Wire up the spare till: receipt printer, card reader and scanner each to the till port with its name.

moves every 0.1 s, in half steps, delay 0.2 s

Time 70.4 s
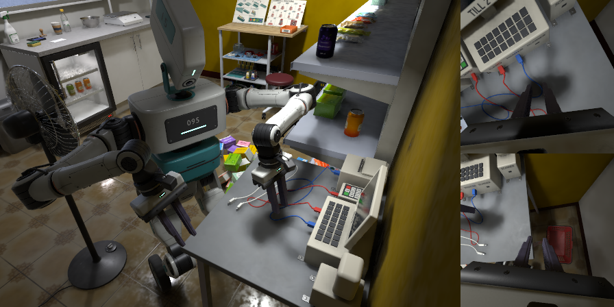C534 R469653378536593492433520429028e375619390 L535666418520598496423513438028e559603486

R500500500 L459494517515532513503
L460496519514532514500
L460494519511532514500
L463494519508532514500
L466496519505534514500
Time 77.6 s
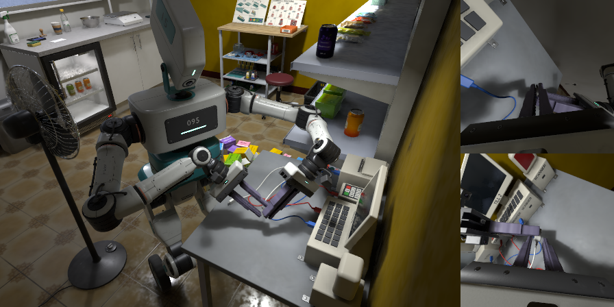C534 R524669418574564480433571478028e413638388 L524668411435571472432430479008e572631504

hold
R500500500500500500472 L500500500
hold
hold
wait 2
R500500500
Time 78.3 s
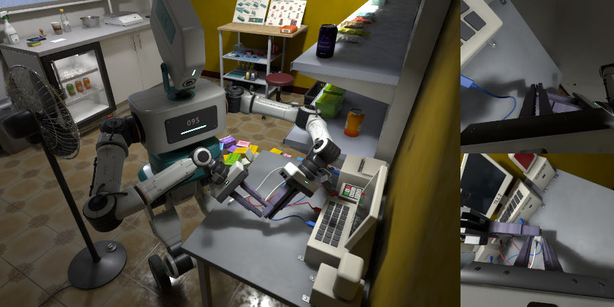C534 R524669418574564481433571478018e413638388 L524668411435571472432430479008e572632504

hold
hold
L500500500501500501516
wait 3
L506494500
L517484503
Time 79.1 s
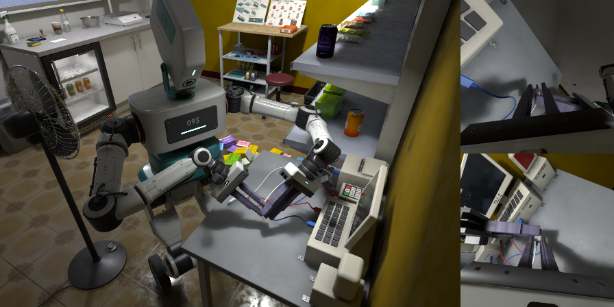C534 R524669418574564481433571478016e413638388 L524668411435571472433429479024e572632504

L528470506
L542458510
R503500497497496503500 L538456514497504500506
R507502493493492507500 L518464522494510503500
R510504488488486514500 L486480532491518505500
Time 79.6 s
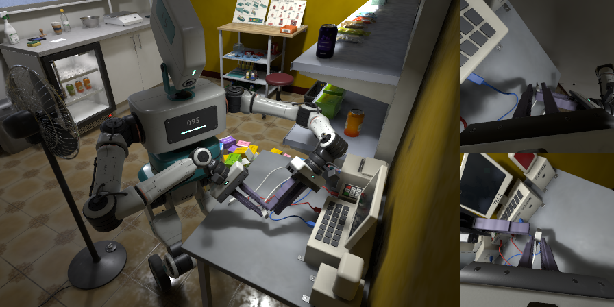C534 R524669418574564481433571478016e413638388 L530662412435571472433429479024e572629505

R513504485485480519500 L458496543488526508500
R517502483484476521500 L439508552486532508500
R517504483484476521500e523462501 L435512556484534507500
R516504482484476521500e524460502 L438514562482532501500
R516500479484478521500 L440518571479532495500e509510541
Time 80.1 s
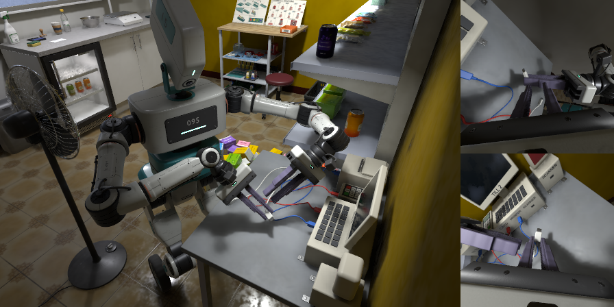C534 R527670414568572484429558460016e417632388 L525658422427565479434425498030e574631509

R515504481484478521500 L453518572478526488500
R515504481484476521500 L461518573478524482500
R515506481484476521500 L466516566478522480500
R516504479481476521500 L470512553478520477500
R516504479481478521500 L475510540481518474500
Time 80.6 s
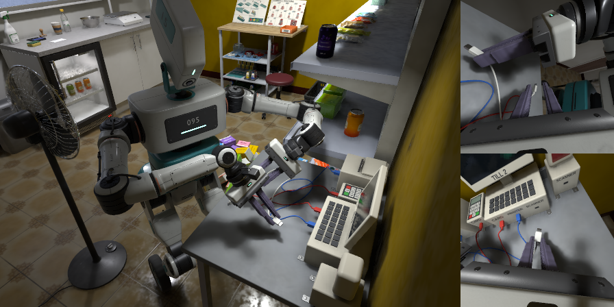C534 R531672409556582486431536437016e425623389 L510662441428568486432433531030e576634521

R516502479484478521500 L478508529482516473500
R520508475484476521500 L478504518482514470500
R529512470483476519500 L480502511482514470500
R536516468485482517500 L482500501484514468500
R543520470491488511500 L483498494485512467500
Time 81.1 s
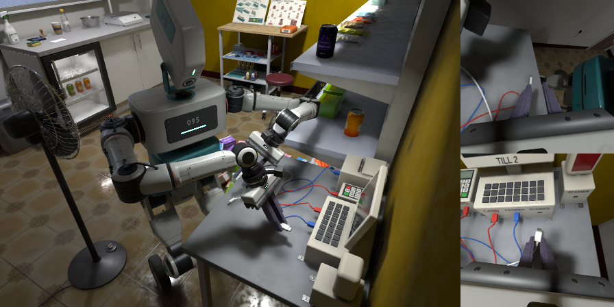C534 R536673403542589483443512419016e436618394 L503665451444581482425460553030e577630525

R536520477494494506500 L483498488485510467500
R520512486 L485498487487510469500
L485500484487512469500
R501500499 L483506483485512467500
L485516481485510470500
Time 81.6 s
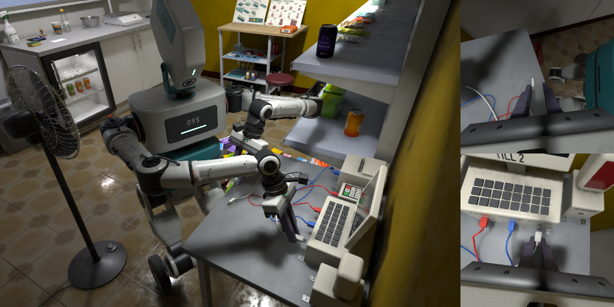C534 R545677397535592480451500413016e447618401 L499665449469592475424492565030e575623512

L486530480488508476500
L490536484492504483500e484498463
L493536490e489504480
L497526494499500499500
hold
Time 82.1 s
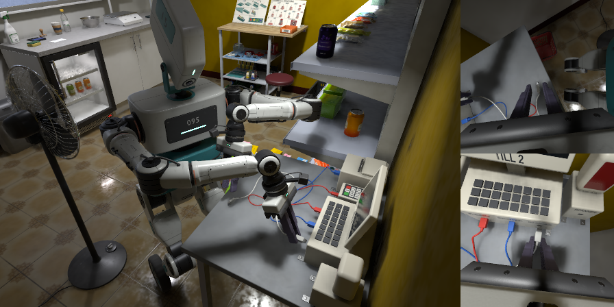C534 R545677397535591480450500413016e447619401 L495670444490594466431518570030e569619497

hold
hold
R501500499
R504500499
R508498500
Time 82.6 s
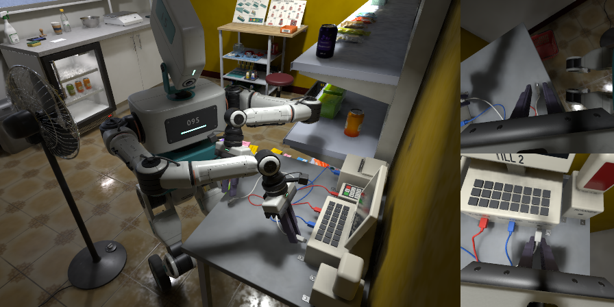C534 R545677397535591480450500413016e447619401 L495674443491594466431519570030e569620497

R509498497
R509500495
R510500496
R510500496
R513498493
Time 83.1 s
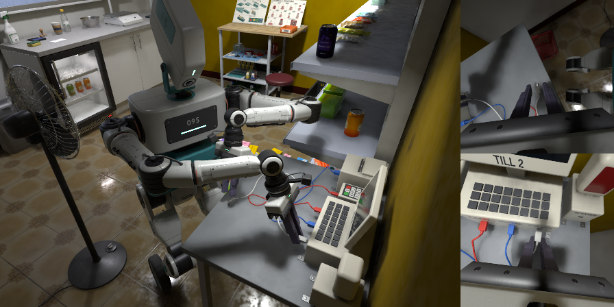C534 R547677396535592480450500413016e449619402 L495674443491594466431519570030e569620497

R514498492
R516498490
R520498489
R522498488
R520498489
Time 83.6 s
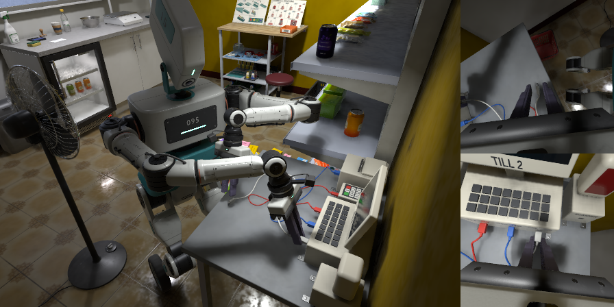C534 R549677395534592481450500413016e451619404 L494674443491594466431519570030e569620497

R526498487
R501504499500500500500
hold
R503504500
hold
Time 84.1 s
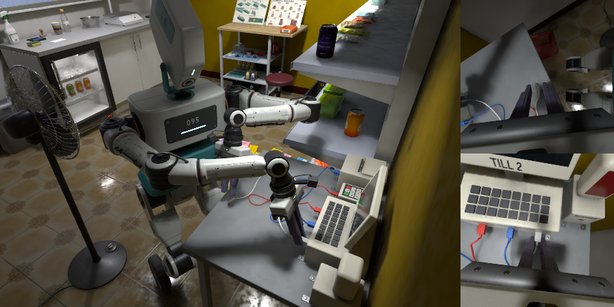C534 R549677395532593481450500413016e452619406 L495674443491594466431519570030e569620497

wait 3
R501502501
R497504503
hold
hold
R500500500500500500500
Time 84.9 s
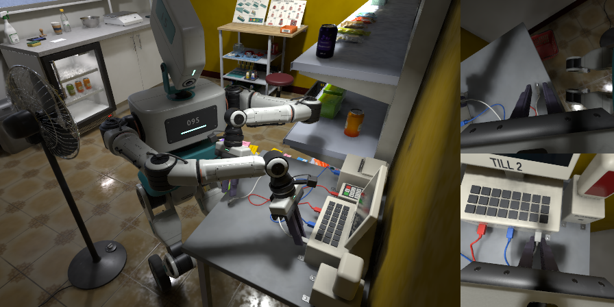C534 R549677395533592481450500413016e452619405 L495674443491594466431519570030e569620497

hold
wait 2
R500500500500500500514 L500510497500500500490
L499520496
L497528491
L497530491
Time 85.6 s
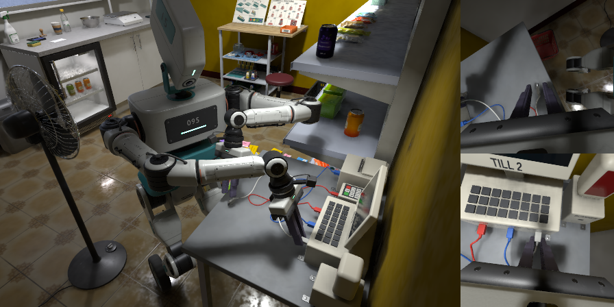C534 R549677395534592480450500413016e451619405 L495675443491594466431519570030e569620497

L499526493
L499520493
L499514496
L500508497
hold
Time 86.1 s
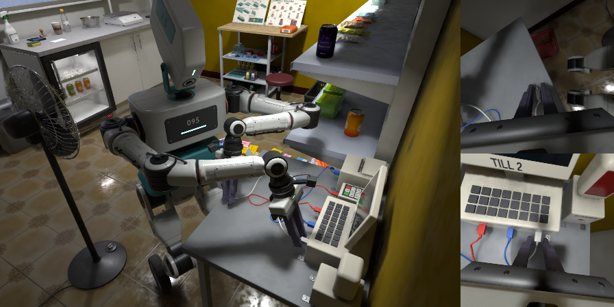C534 R549677395533592480450500413030e451619405 L494682441491594466431519570020e568624495

hold
L500500500500498500480
hold
hold
hold
